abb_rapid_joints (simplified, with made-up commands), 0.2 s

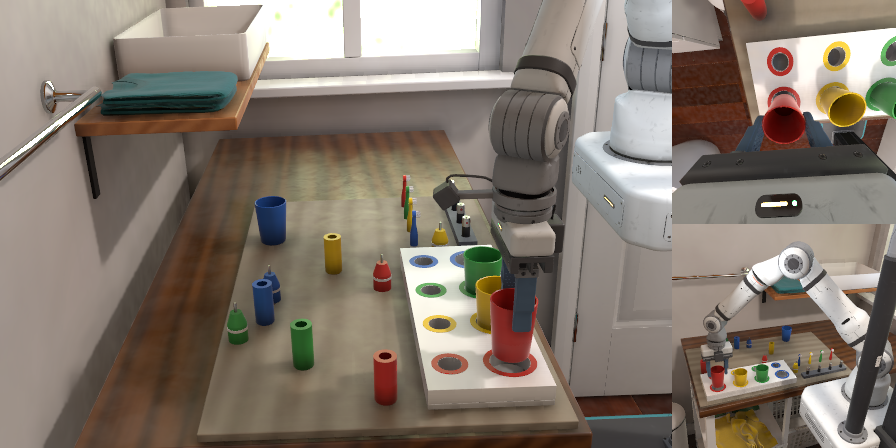R joints -53 41 98 -1 41 54, 400 448 116, 1 0 -100, -1 -100 0, 54. Torso joints 564. Base. Camera 606 1225 570, 0 -92 -40, -100 1 -4
MoveAbsJ [-53.0,40.6,98.3,-0.5,40.7,53.8], v10, fine, tool0;
g_MoveTo 54.2;
Set_torso [564.0];
Set_base [0.0,0.0,0.0];

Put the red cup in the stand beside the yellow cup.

MoveAbsJ [-52.9,40.8,98.3,-0.5,40.4,53.7], v10, fine, tool0;
g_MoveTo 52.0;
